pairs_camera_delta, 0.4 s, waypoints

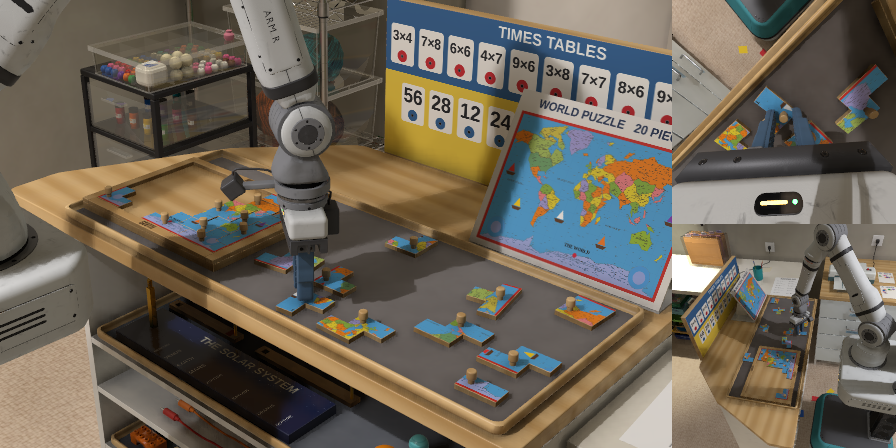R -43 79 1290, 0 90 44, -17 -43 88, 22. Base. Camera 667, 0 -90 -44

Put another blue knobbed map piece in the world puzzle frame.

position x=+0 y=+0 z=+0 rotation rx=+0.0 ry=+0.0 rz=-0.1 grip=-16 | base forward=+0 left=+0 turn_left=+0.0
